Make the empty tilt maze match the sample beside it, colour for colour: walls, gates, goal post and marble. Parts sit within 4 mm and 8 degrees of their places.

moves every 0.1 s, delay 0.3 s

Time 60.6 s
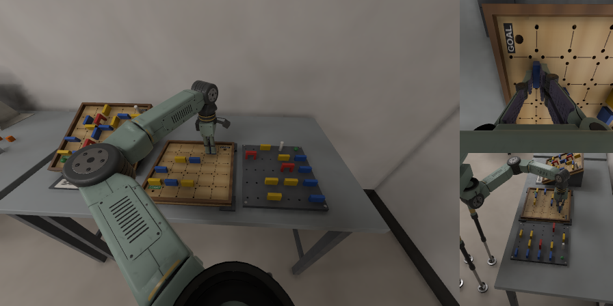C541 R481611384500600500494500400011e436561306

hold
R500501500
hold
R500495500
R500487500
R505480496
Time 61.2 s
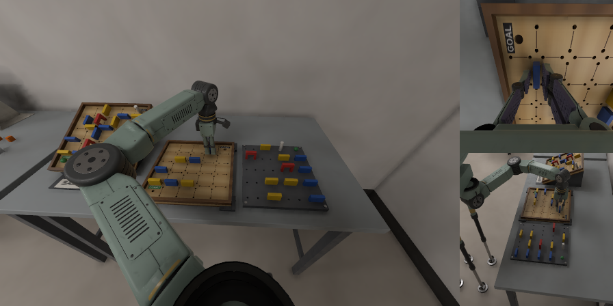C541 R481611384500600500494500400022e436562306

R515478489
R526482482
R535489476
R539496472
R540499471
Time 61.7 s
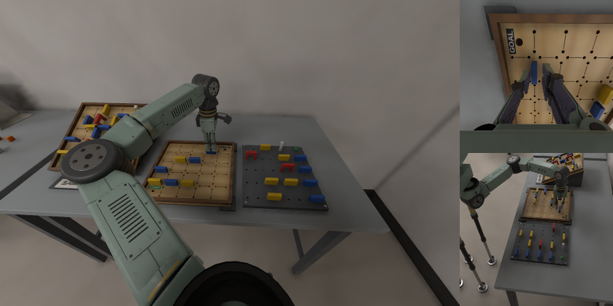C541 R483604382500600500494500400022e436558306

R540500472
R542500471500500499500
R541500472
R541500471
R540500472
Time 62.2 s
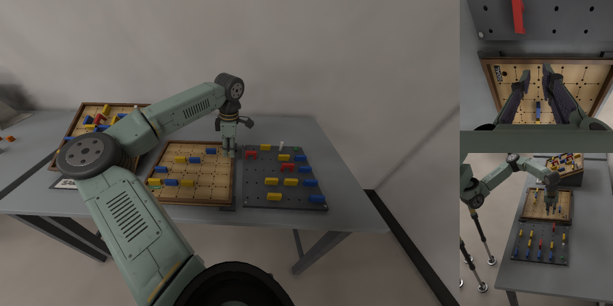C541 R503601367500600500494500400022e438554306

R542500471
R541501471
R540503472
R533506477
R525509482
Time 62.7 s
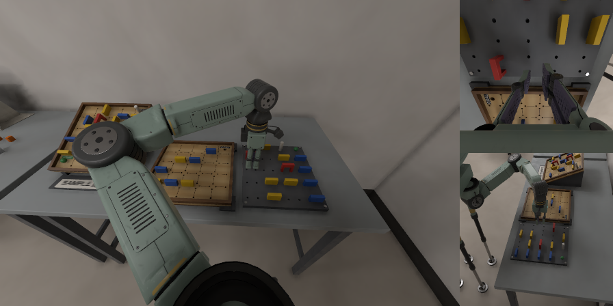C541 R524601352500600500494500400022e444551311

R515508489
hold
hold
hold
R500508500
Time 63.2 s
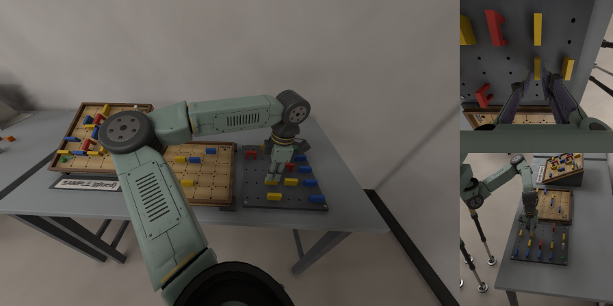C541 R540605341500600500494500400022e452549317

R500514500
R501515500
R501511500
R500507500
hold
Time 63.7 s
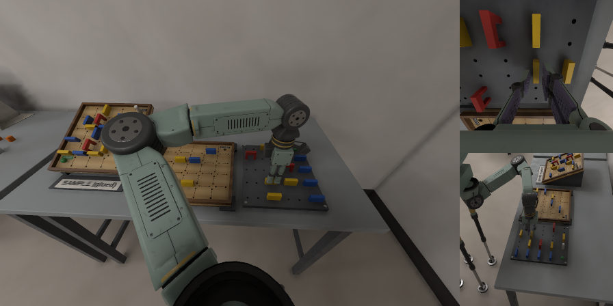C541 R540608341501600500494500400022e452550317

R500501500
R500501500500500500478
hold
hold
hold
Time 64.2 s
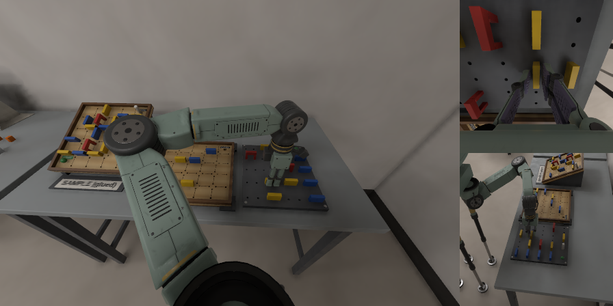C541 R540611341501600500494500400022e452552318

hold
hold
R500498500
R500492500
R499485500
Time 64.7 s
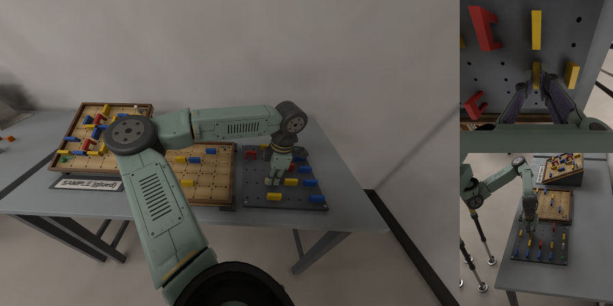C541 R540611341501600500494500400011e452552318

R495477501
R488473502
R475476505
R461482508
R452490510
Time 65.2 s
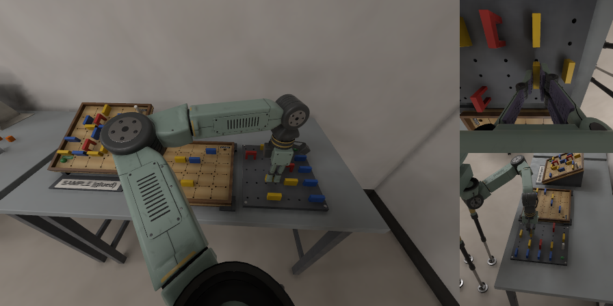C541 R539605341501600500494500400011e452549317

R449496510
R448500510
R448500510
R449500510
R448500511
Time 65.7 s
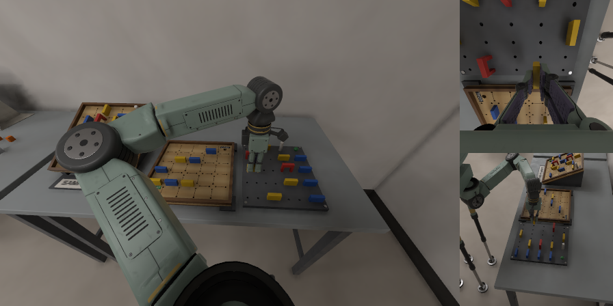C541 R520597345501600500494500400011e439550305

R450502510e483501473
R453504509e487493473
R460507508
R468510506
R481514504
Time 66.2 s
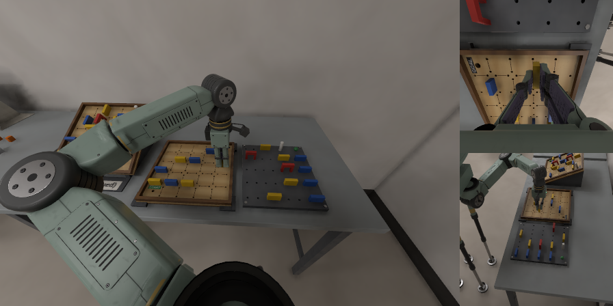C541 R493597351501600500494500400011e427554291

R493514502
R500509500
hold
R500500500
hold
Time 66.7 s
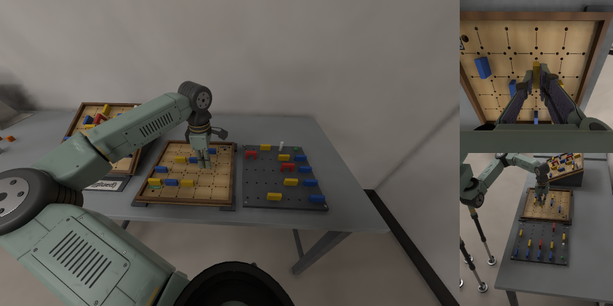C541 R479603354501600500494500400011e423556284

R500501500
R501507500
R501513500
R500514500
R500512500
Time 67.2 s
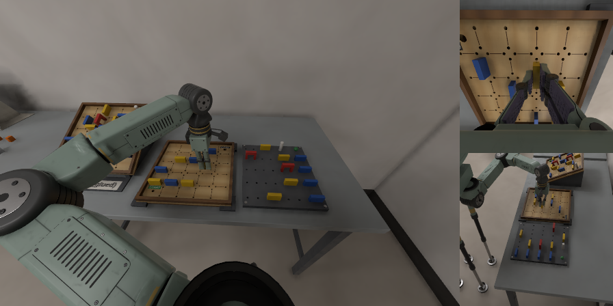C541 R479604354501600500494500400011e422557284

R500510500
R500509500
R500505500
hold
hold
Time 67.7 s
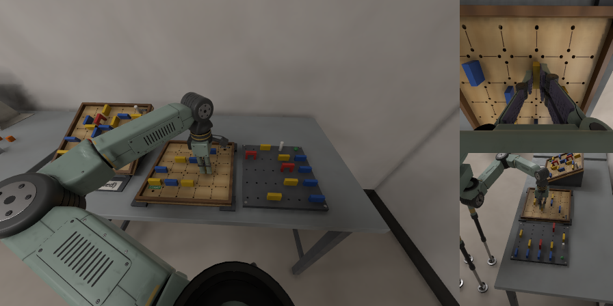C541 R479610354501600500494500400011e422560284

R500501500500500500511
hold
hold
hold
hold
hold
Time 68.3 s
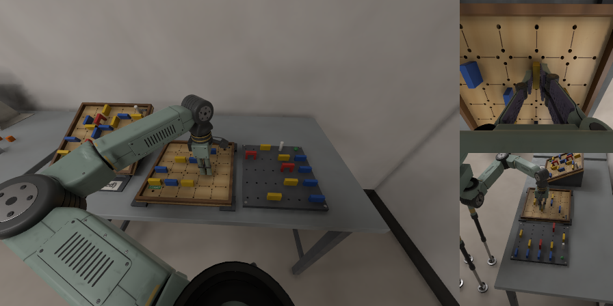C541 R479611354501600500494500400014e422560284

R500495500
R500487500
R504478502
R511472506
R522473513
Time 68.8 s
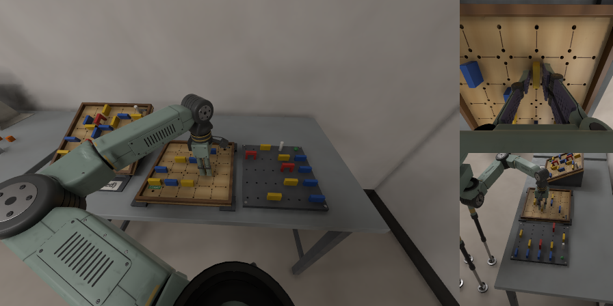C541 R479610354501600500494500400022e422560284

R534482520
R543491526
R547497527
R548499528
R548500527
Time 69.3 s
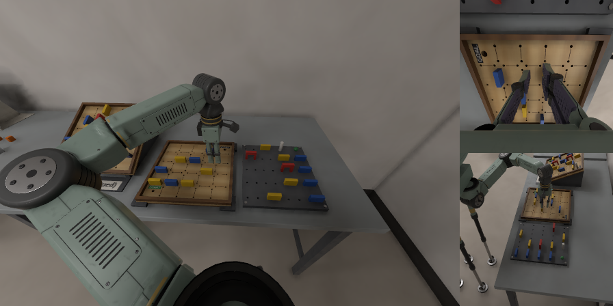C541 R490599360501600500494500400022e428553292

R548500528
R547500527
R547500528
R547501528
R546504527
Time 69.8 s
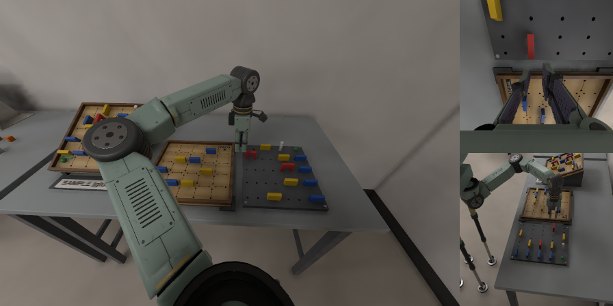C541 R515598374500600499494499400022e447550313

R542509524
R533513520
R521518513
R510516507
hold
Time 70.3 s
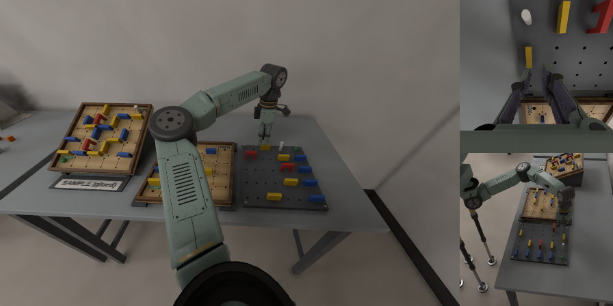C541 R539600388500600499494499400022e470552327

hold
hold
R499507500
R499513500
R499515500
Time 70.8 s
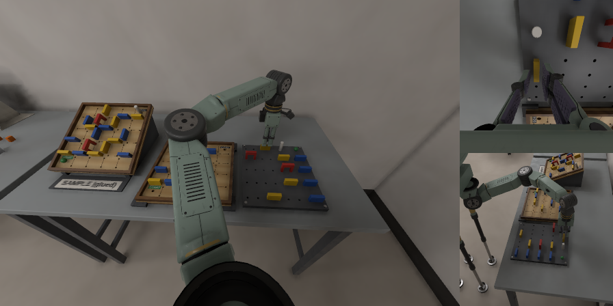C541 R543605390500600500494500400022e476554330

R500511500
R501507500500501500500
R500503500
R500501500
hold
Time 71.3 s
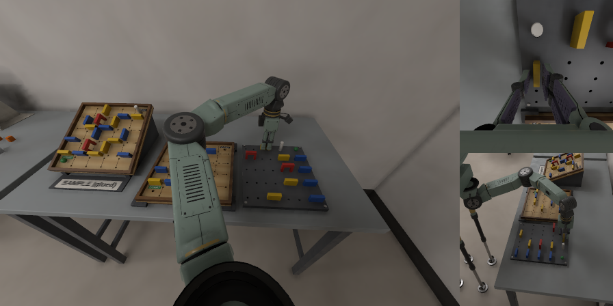C541 R542610390501600500494500400022e475557330

R500500500500500500478
hold
hold
hold
hold
hold
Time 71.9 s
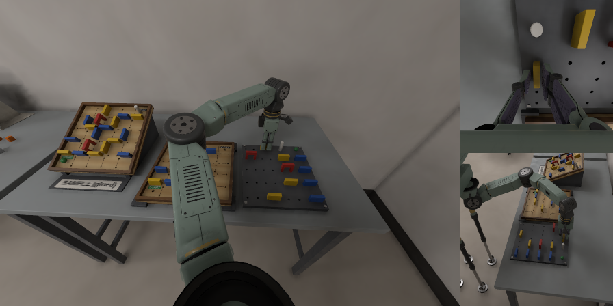C541 R542611390500600500494500400018e474557331

hold
hold
R500499500
R500493500
R500485500
